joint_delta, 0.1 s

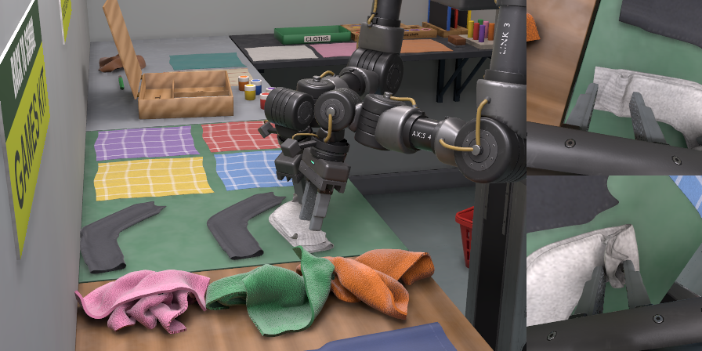R joints 5 0 -41 90 4 -113 81, 315 -89 834, -23 -24 -94, -66 -67 33, 24. L joints 7 15 -61 106 27 -90 41, 353 84 855, 24 2 -97, 10 -99 1, 40. Torso joints 931. Base. Camera 705 1404 1437, -18 -92 -34, -98 20 -1

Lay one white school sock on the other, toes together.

R493506501533502499500504 L504502492499501500507500 B500500500
